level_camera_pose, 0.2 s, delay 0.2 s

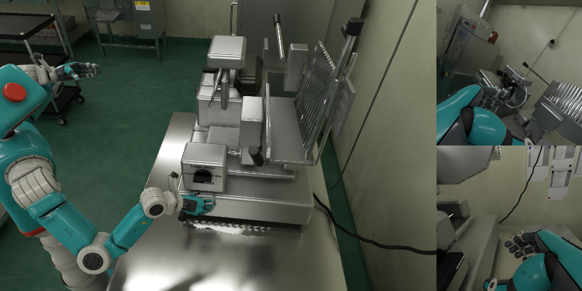R -35 677 520, 39 56 73, 89 -1 -47, 41, tips 10 5 82, 14 56 82, 3 57 82, -8 57 80, -18 56 72. L -375 413 762, 92 8 -38, -38 1 -92, 63, tips 10 8 81, 14 -69 82, 3 -70 83, -8 -70 80, -19 -69 68. Camera 900, 0 67 74, 100 0 0
R491669380539556573589499453041t500500500i500500500m500500500r500500500l500500500 L406603440592508462462501408063t500500500i500500500m500500500r500500500l500500500

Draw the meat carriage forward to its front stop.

R505648377546554570584497446041l500502500
